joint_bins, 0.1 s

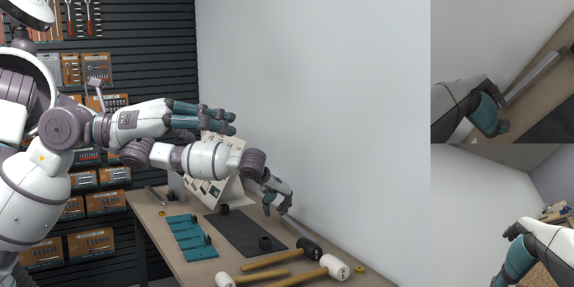R joints -2 29 71 138 46 -59 68, 397 -667 532, 94 9 -34, 21 -92 34, 119, tips 21 -14 152, 30 130 154, 6 130 155. L joints 71 2 -59 57 3 -77 41, 888 -28 67, 0 38 -93, -100 0 0, 34, tips 21 -31 153, 30 -85 155, 6 -85 154. Torso joints 512. Base. Camera 114 -1455 693, 35 91 -22, 93 -37 -4

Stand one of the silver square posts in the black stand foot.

128 128 128 128 128 128 128 255 128 128 128 128 128 128 128 128 128 128 127 129 129 128 131 129 68 128 128 128 128 128 128 128 128 128 128 128 128 128
